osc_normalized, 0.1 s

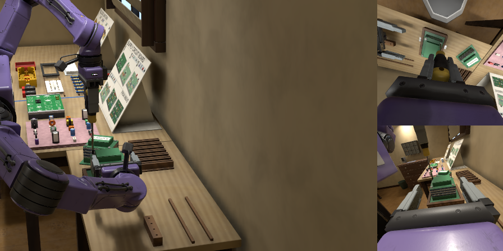R 379 -99 922, 2 100 0, 100 -2 0, 94. L 344 43 1033, 0 0 -100, -10 99 0, 32. Base. Camera 120 -1618 1591, 28 90 -35, 96 -29 2

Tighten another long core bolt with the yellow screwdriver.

[0.000, 0.000, 0.000, 0.000, 0.000, 0.000, -1.00, -0.003, -0.006, 0.000, -0.004, 0.001, -0.306, 1.00, 0.000, 0.000, 0.000]
